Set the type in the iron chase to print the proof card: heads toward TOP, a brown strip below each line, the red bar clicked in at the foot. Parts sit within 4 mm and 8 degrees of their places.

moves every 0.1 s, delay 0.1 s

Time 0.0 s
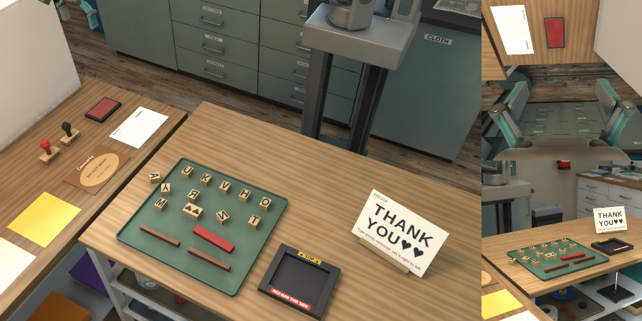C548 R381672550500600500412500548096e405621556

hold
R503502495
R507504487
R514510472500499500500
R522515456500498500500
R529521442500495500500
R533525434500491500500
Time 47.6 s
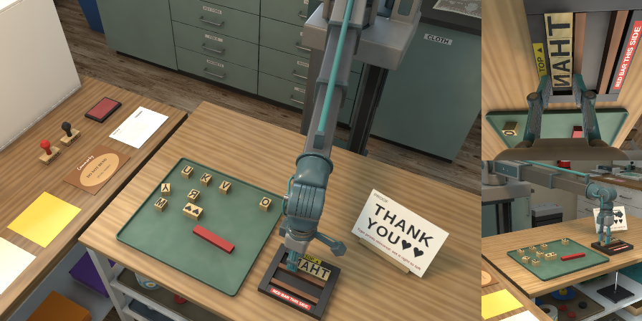C548 R533739388500600500452500412034e540681412

R471479533500500500503
R459482547
R452486556
R449492560
R447495561
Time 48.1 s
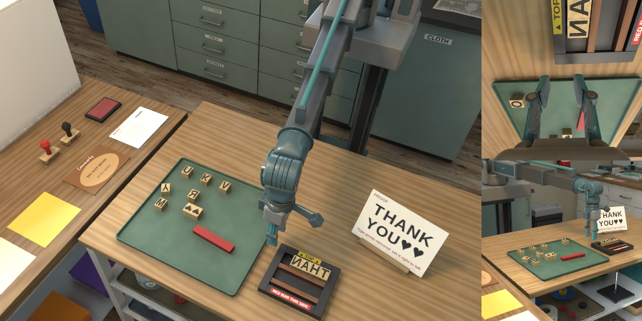C548 R519732404500600500452500412037e530675425

R447497561
R447498561500500500503
R447500561
R447502561
R447503561
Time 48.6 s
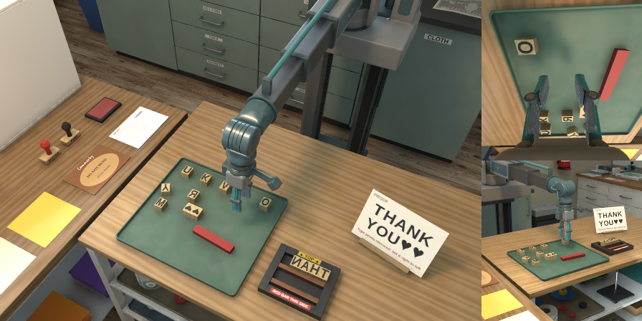C548 R498731430500600499452500412040e512673449

R448505559
R453506554
R460507546
R470508534
R480508523
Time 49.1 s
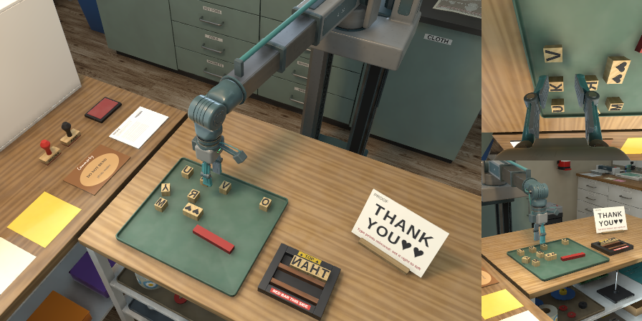C548 R478733453500600499452500412040e495675471

R489506512
hold
hold
hold
R501507500
R501513500
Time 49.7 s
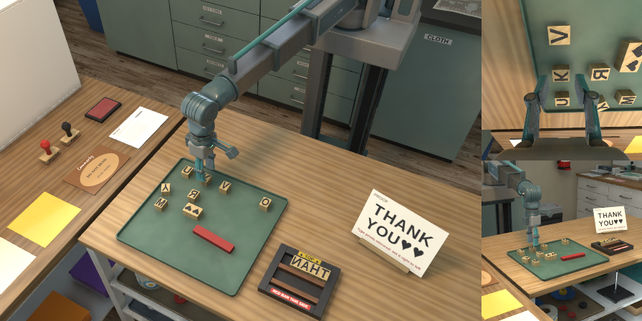C548 R475735457500600500452500412040e491677476

R501517500
R501516500500500500482
hold
R500505500
hold
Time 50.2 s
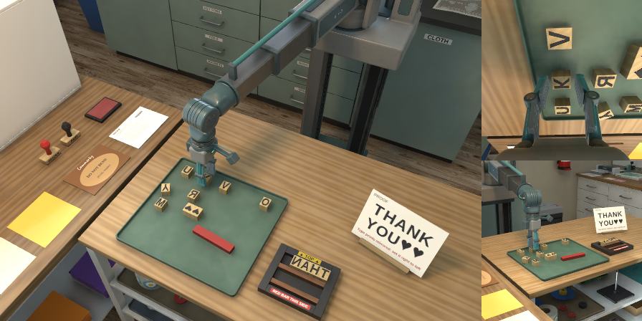C548 R475741457500600500452500412039e491682476

hold
hold
R500499500500500500492
R500492500
R503483497500501500500
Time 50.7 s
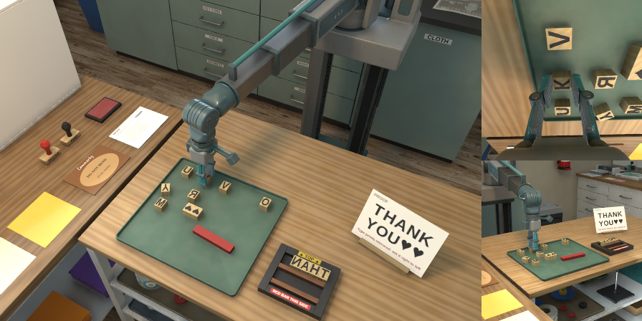C548 R475741457500600500452500412029e491682476

R512476486500508500500
R524474472500517500500
R532479461501532500500
R536484456500544500500
R536489456500553500500
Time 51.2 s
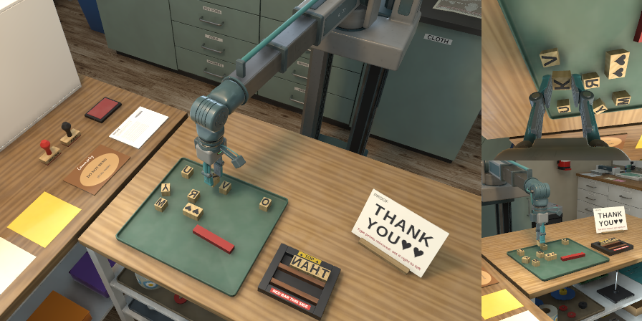C548 R482732448500600500434500425029e496675470

R535493457500557500500
R533495459500559500500
R532496460500560500500
R531497462499560500500
R531498462499560500500
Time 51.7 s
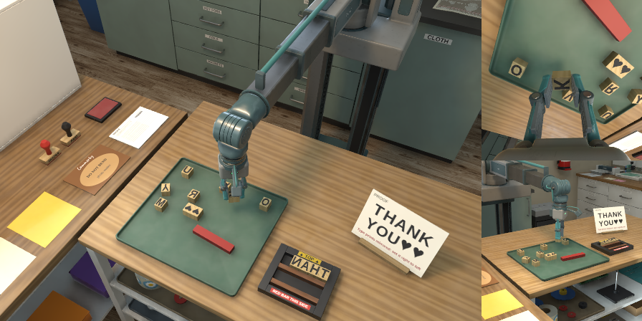C548 R496729430500600501400500497029e508672453

R530499463499560500500
R531499463499560500500
R530500463500560500500
R530500463500560500500
R530501463500560500500
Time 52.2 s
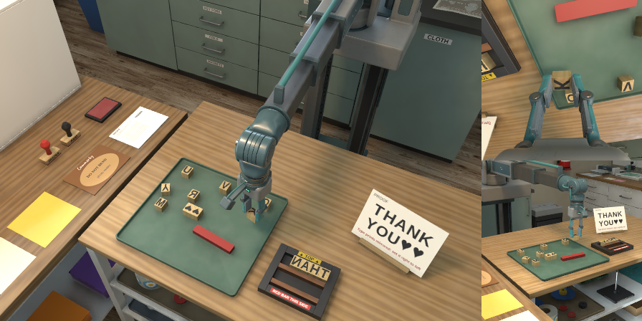C548 R508729415499600500432499573029e518671439

R530502464499560500500
R530504464499560500500
R529505464499559500500
R527506466499554500500
R524506470499546500500
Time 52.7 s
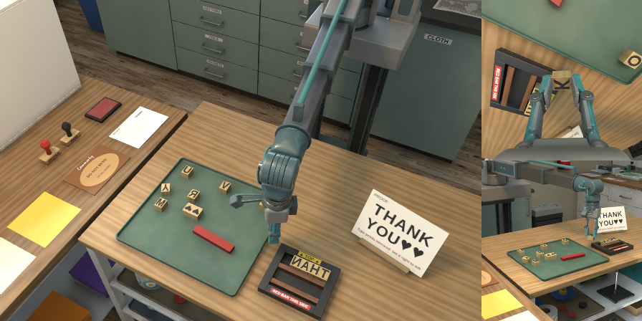C548 R520730399499600500509500600029e528672424

R519508477500534499500
R514508484500522499500
R508507491
R504504496500505500500
hold
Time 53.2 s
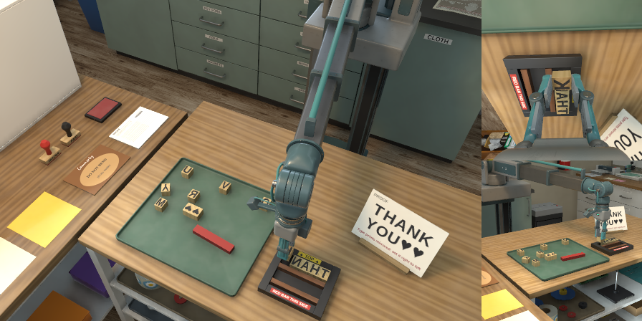C548 R527733391500600500547500588029e534675415

hold
hold
R500503500
R500505500
R500507500
R500507500
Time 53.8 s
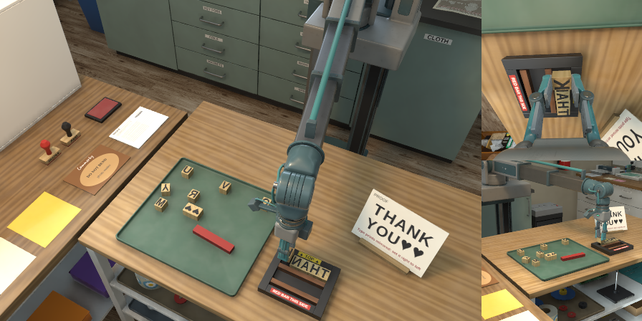C548 R527734391500600500548500588029e535676415

R501505500
R502504499
hold
R502502499
R501503499
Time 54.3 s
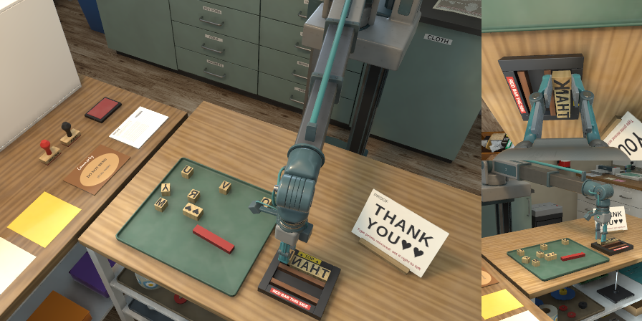C548 R527736391500600500548500588029e535678414

R501504500
R501505500
R500506500
R500507500
R500508500
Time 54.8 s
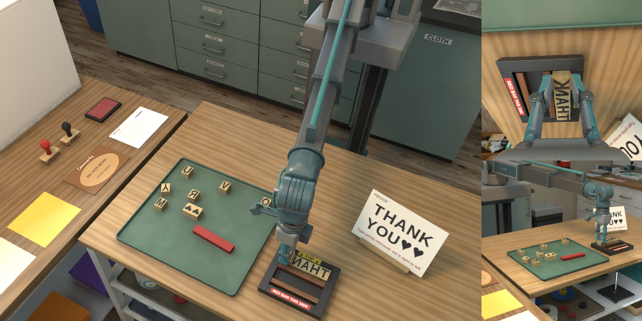C548 R527738391500600500548500588029e535679414

R500508500
R500507500
hold
hold
hold
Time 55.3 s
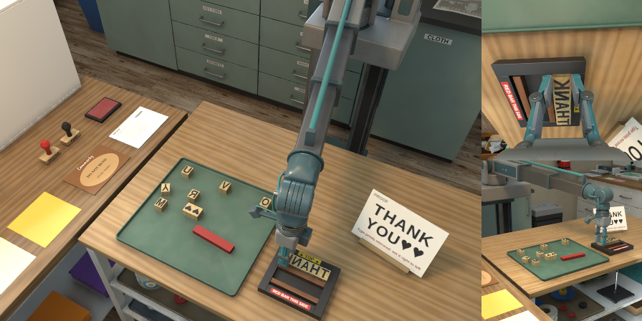C548 R527740391500600500548500588029e535682414

R500501500500500500510
R500501500500500500505
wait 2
R499499500
R498492501
R494485503
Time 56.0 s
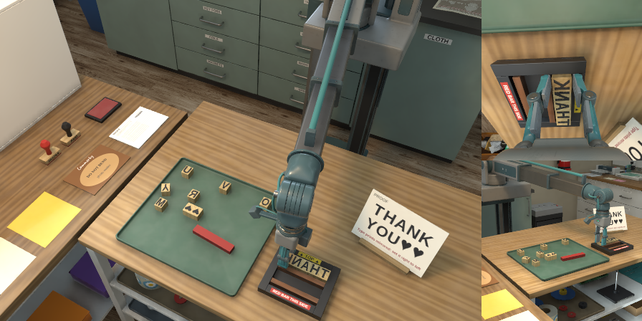C548 R527741391500600500548500588034e535682414

R482480513500497500500
R467480523500495500500
R451483534500492500500
R441487540500490500500
R437491543500489500500
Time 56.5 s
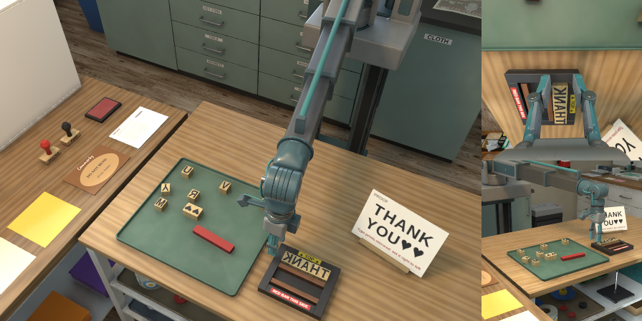C548 R519734397500600500544500590034e528676420

R436494544500488500503
R436496544500487500500
R435498544500487500500
R435499544500487500500
R435500544500487501500
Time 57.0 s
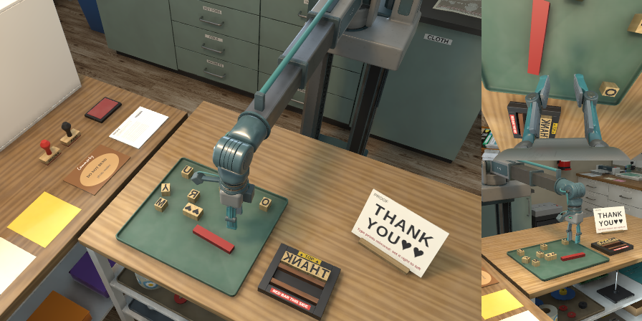C548 R493731416500600500528500596037e505673437

R435501544500487501500
R436502544500487501500
R436503544500487500500
R438505543501488500500
R444506539501489500500
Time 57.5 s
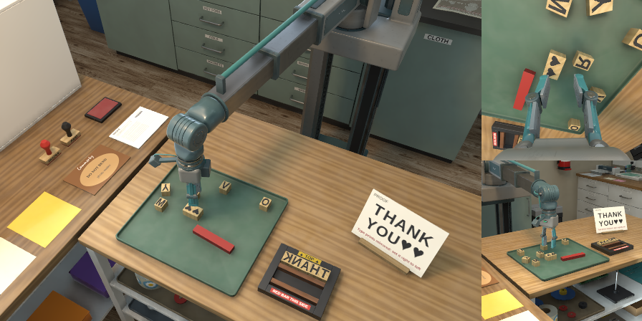C548 R466731434500600499509501600037e482674454

R452507533501491500500
R464507524500494501500
R476507516
R487506509
R495503504500499500500
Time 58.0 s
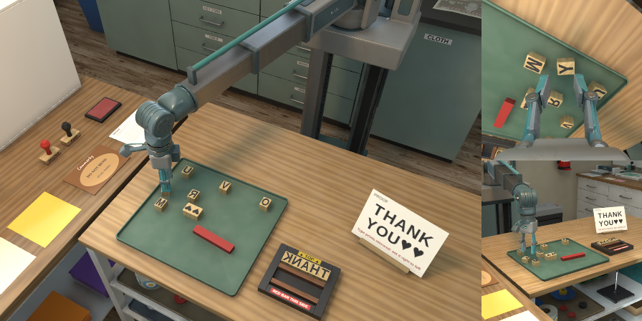C548 R448734447500600500497500600037e465676465

hold
hold
R500500500
hold
R500504500
R501510501500499500500
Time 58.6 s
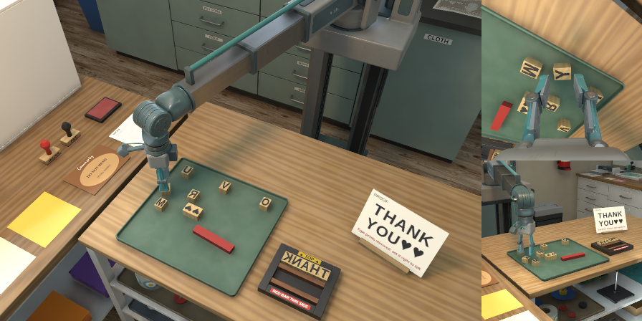C548 R446735448500600500496500600037e464677466

R501515501
R501517501
R501514500500499500485
hold
hold
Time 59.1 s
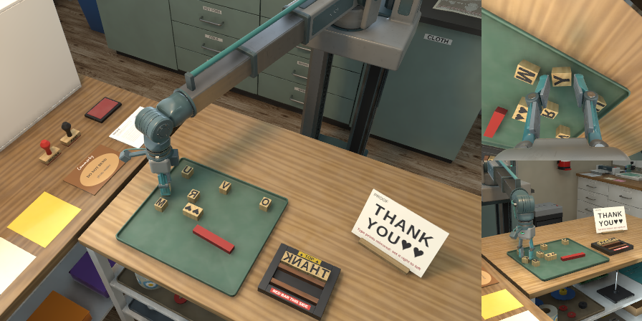C548 R447741449500600500495500600037e464681467

hold
hold
hold
R500495500500501500492
R501486499
R511479492500498500500
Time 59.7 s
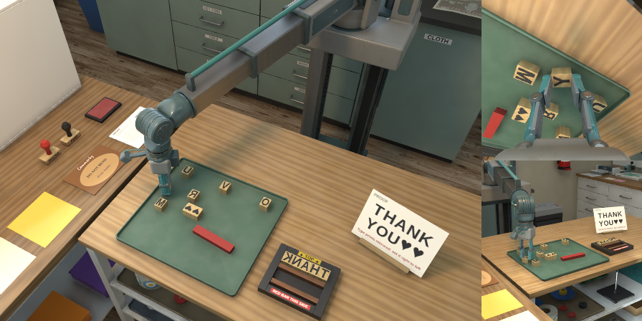C548 R447740449500600500495500600029e464682467

R527476479500493500500
R544479465500484500500
R555483455500474500500
R560488452500464500500
R562492451500458500500
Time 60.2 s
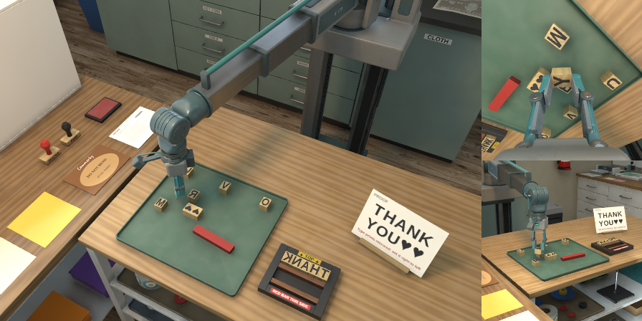C548 R461732437500600500476500597029e474674458

R561494451500454500500
R561496452500452500500
R560497452500451500500
R559498453500450499500
R559498453500449499500
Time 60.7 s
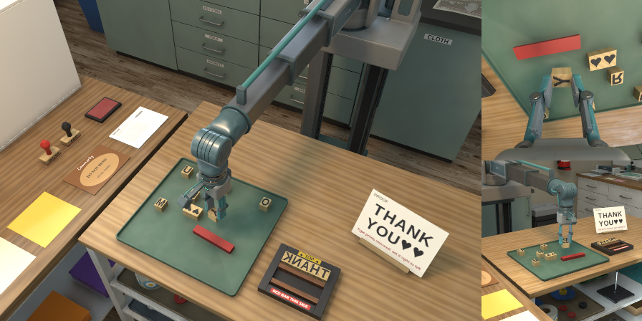C548 R485730417499600500421499562029e496672440

R559499453500449499500
R559500453500448500500
R558501454500448500500
R558502454500448500500
R557503454500448500500
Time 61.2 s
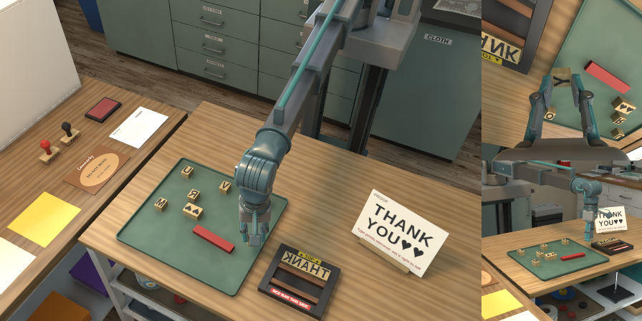C548 R509730397500600500400500492029e517672421

R557504454500448500500
R557505454500448499500
R555506456500451499500
R551507460500457499500
R541508468499466500500
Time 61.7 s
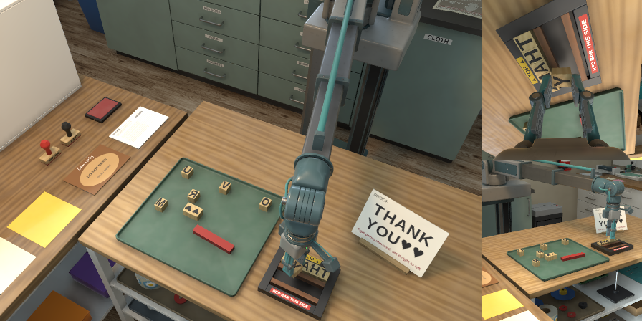C548 R532731378500600501431500428029e537673403

R530509477499478500500
R519508486500487500500
hold
R503503497
hold
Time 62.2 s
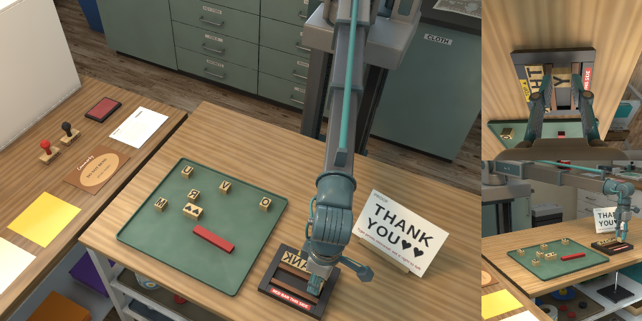C548 R542734370500600500452500412029e548676394

hold
R500500500
hold
R500502500
R500504500
R500507500
R500509499
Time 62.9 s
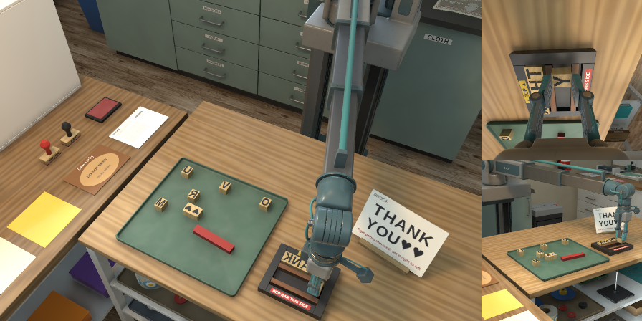C548 R542735369500600501452500412029e548677393

R501510499
R501509499
R502508499
R502507499
R502506499
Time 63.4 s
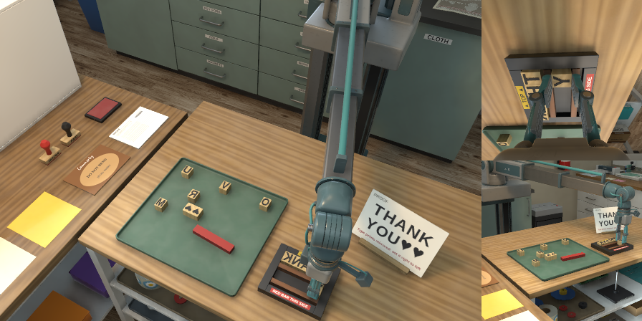C548 R543739369500600501452500412029e548680393

R501505500
hold
hold
hold
R500500500499500500510
R500500500500500500505
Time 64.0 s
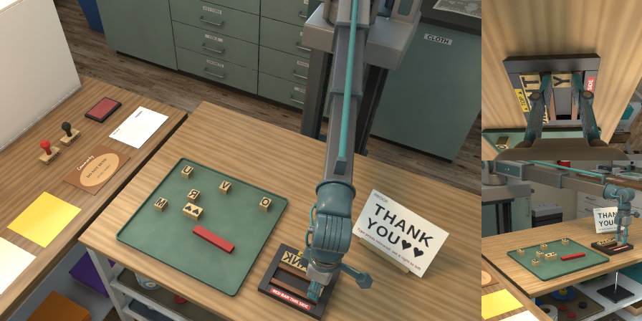C548 R543740369500600500452500412029e549682393

hold
hold
R500499500
R499493501
R498485505
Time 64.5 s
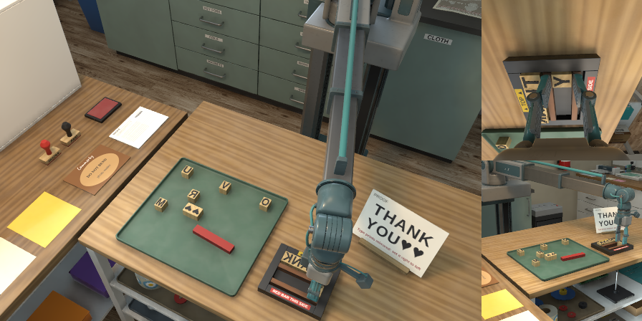C548 R543740369500600500452500412034e549682393

R492480519
R485478535499500500503
R477481552
R472486563500500499504
R470491569
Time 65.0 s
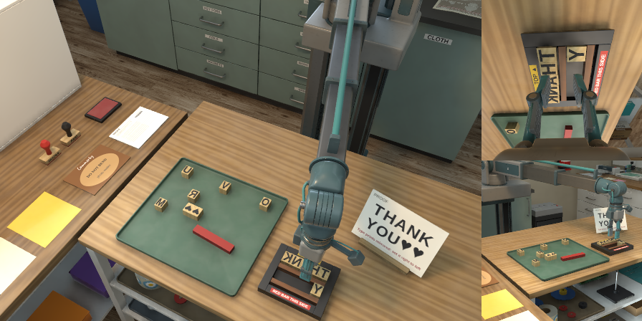C548 R538733381499600500452499412038e546675403

R470495570
R470498571
R470500571500500501503
R470503570
R470504568
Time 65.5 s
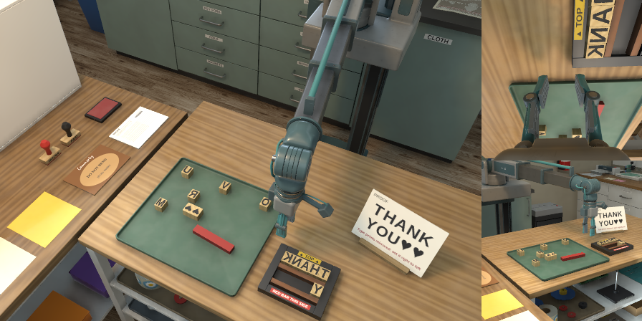C548 R526731410500600500452500412041e536673431

R473506561
R478507551
R484509537
R490509525
R494506513
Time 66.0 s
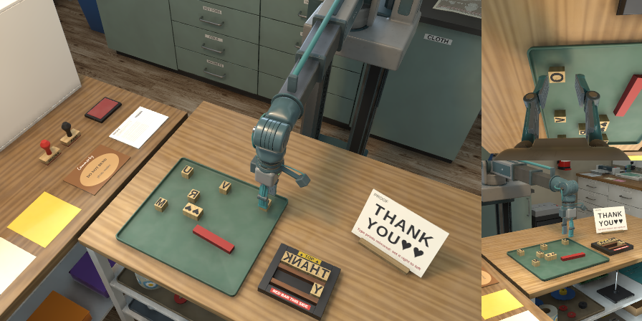C548 R517734433500600500452500412041e528675454

R497503506
hold
hold
hold
R500507500
R500513499
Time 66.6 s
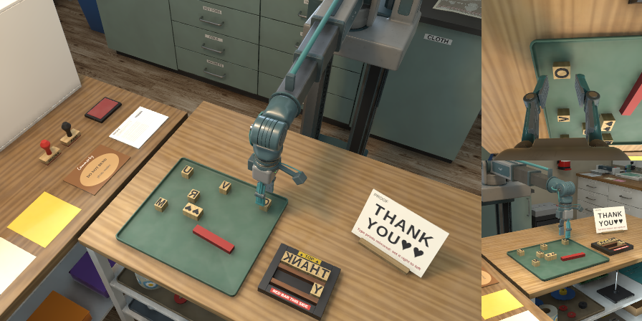C548 R516735435500600500452500412041e527677457

R500517499
R500516499500500500481
R500511500
hold
hold
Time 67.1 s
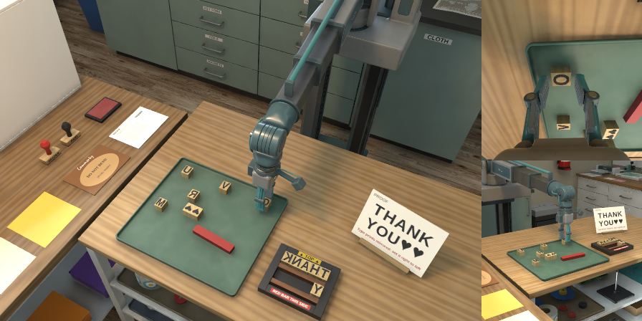C548 R516741435500600500452500412037e527682457

hold
hold
R500499500500500500492
R501491500
R502482496
R508473480
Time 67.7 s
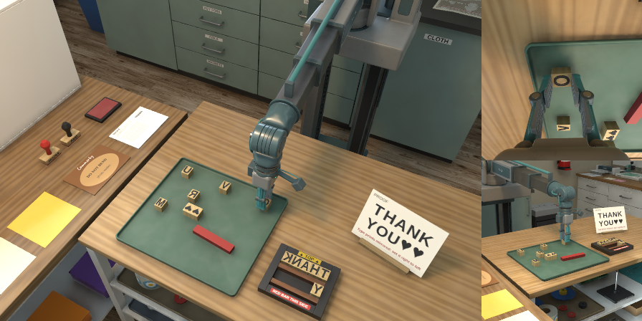C548 R516740435500600500452500412029e527681457

R514471460
R522476440
R526482428
R528489422
R528494420
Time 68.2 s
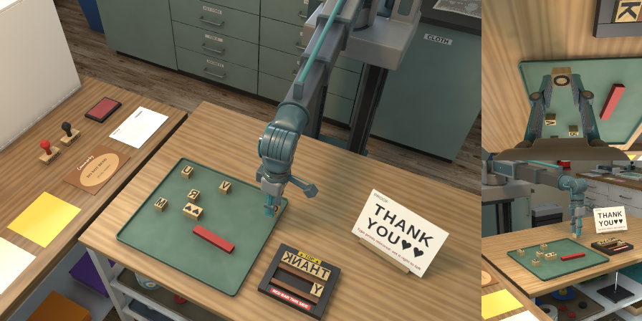C548 R522730418499600500452500412029e531673441

R529498419
R529501421
R526505428
R523508438
R517510454
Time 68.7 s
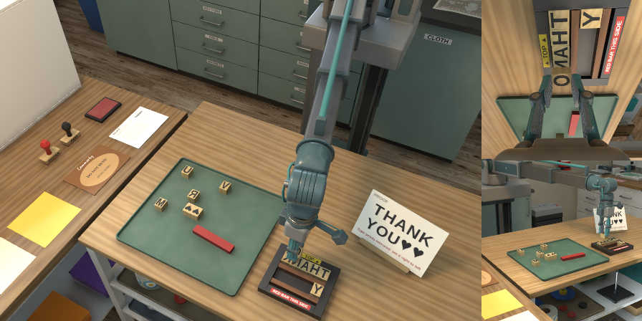C548 R533729385499600500452500412029e540672409

R511511469
R505508484
hold
hold
hold
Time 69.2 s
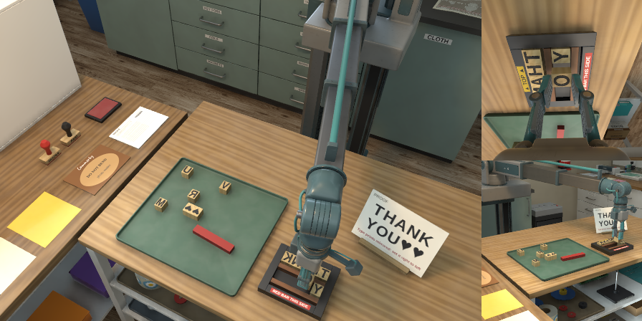C548 R537733372500600500452500412029e543675396

R501503500
R501506500
R501509500
R500510500
R501511500
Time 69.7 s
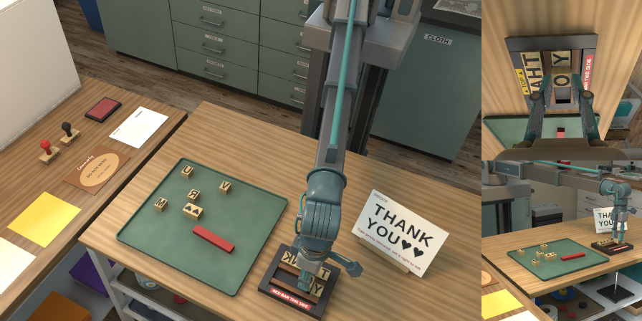C548 R537735372500600500452500412029e544676396

R501511499
R502511499
R502510499
R501508499
R501506499
